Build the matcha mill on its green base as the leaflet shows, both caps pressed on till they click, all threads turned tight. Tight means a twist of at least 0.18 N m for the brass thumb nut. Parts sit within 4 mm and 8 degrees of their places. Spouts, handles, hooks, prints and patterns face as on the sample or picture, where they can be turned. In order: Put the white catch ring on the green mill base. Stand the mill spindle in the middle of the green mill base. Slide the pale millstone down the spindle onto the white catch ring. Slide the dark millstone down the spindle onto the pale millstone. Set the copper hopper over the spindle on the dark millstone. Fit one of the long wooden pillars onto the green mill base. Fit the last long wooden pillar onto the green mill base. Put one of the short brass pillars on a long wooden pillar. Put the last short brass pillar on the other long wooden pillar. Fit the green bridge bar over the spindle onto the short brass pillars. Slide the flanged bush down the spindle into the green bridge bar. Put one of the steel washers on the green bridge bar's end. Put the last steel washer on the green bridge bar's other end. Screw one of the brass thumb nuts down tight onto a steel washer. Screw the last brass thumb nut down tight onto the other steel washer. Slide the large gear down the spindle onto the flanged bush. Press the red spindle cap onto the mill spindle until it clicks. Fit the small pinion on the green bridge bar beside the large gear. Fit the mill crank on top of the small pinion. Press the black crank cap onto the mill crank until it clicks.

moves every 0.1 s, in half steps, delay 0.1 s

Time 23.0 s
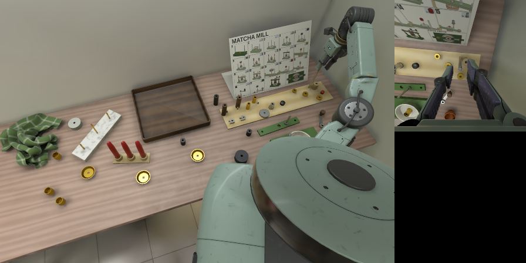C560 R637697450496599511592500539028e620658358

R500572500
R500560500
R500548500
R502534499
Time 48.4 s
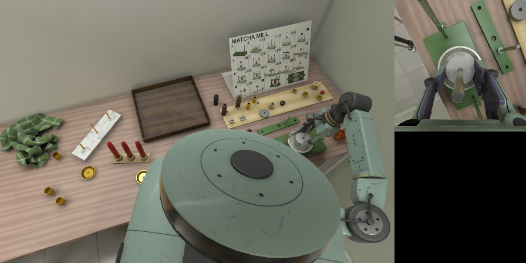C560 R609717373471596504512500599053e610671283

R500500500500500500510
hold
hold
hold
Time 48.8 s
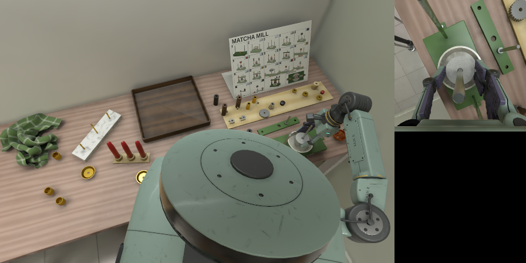C560 R609717373471596504512500599060e610671283

hold
hold
R500478500
R500452500
R501420502
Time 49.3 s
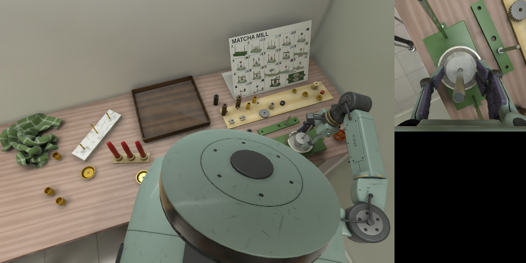C560 R609716373471596504512500599063e610671283

R500402500
R500390500e487440517
R493392499500498500500
R463426491500488500500
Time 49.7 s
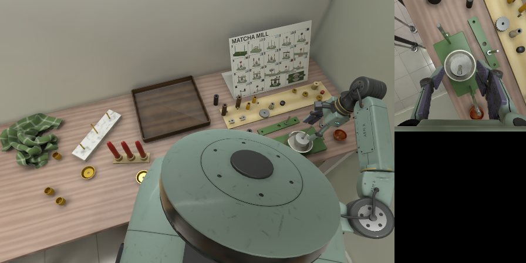C560 R609697373471596504512500599063e608661285

R430468482498476501512
R406502476498468501500
R396520474499466503500e499506487
R397538473499466503500
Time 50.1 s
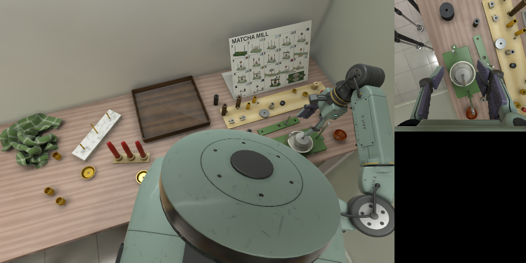C560 R597688370471596500498500600067e607657285

R404552477499468503500
R409564478499470503500
R408570476499470503500
R409570478499470503500e511528512
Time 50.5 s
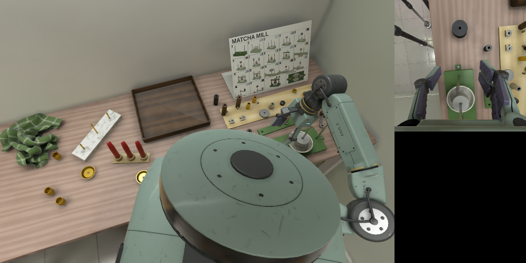C560 R576697366471595493476500597075e608661284

R409570478501470502500e509522520
R414566478501470502500
R416564479499472503500
R430552482499478503500
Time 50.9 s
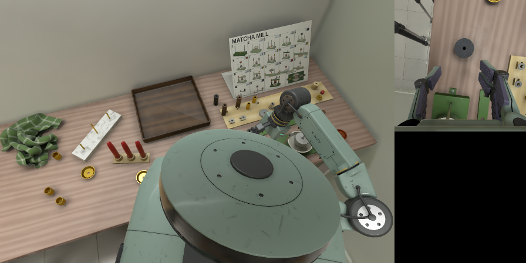C560 R558712361473595487456500590075e610666288

R452536488500486500500
R475518493500492500500
hold
hold
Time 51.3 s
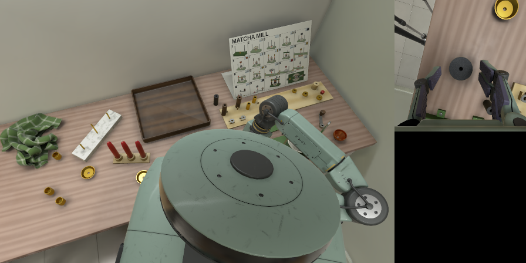C560 R547720359475595483445501584075e612669294

hold
R501514502
R502526503501502502500
R501532502
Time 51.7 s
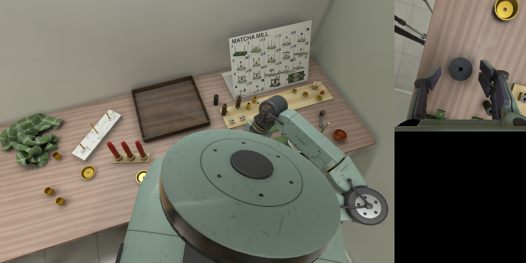C560 R547721359474595483445500583075e612670294

R503530501
R500526500e500504500
R500520500
R500510500
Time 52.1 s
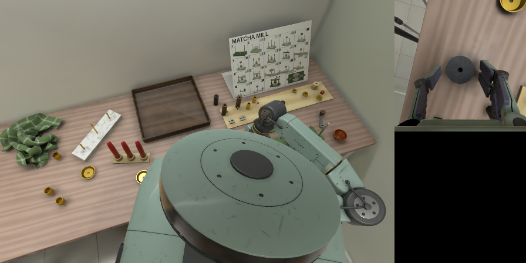C560 R547727359473595483446499584075e612673294

hold
hold
R500500500500500500474
hold
hold
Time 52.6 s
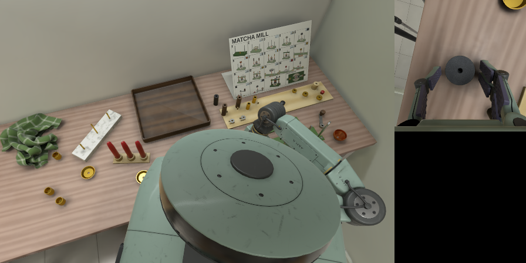C560 R547728359474595483446499584075e612673294

hold
hold
hold
hold
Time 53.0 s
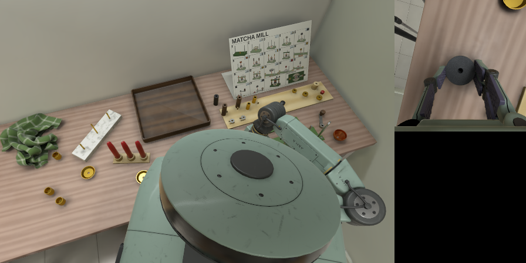C560 R547728359474595483446500584054e612673294

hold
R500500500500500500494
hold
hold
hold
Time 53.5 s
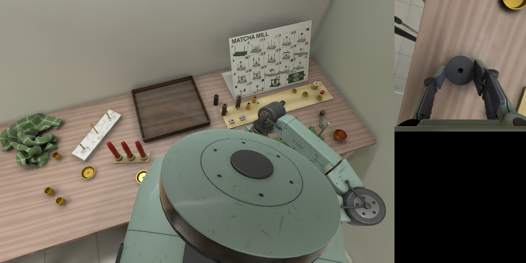C560 R547728359474595483446500584053e612673294

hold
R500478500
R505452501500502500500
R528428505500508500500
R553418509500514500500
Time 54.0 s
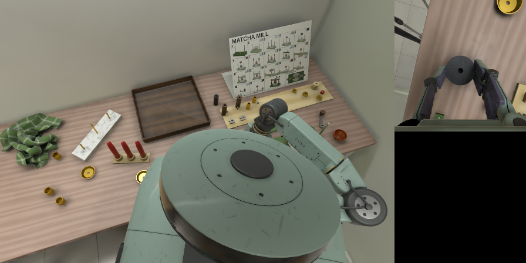C560 R548722359474595484446499584053e612671293

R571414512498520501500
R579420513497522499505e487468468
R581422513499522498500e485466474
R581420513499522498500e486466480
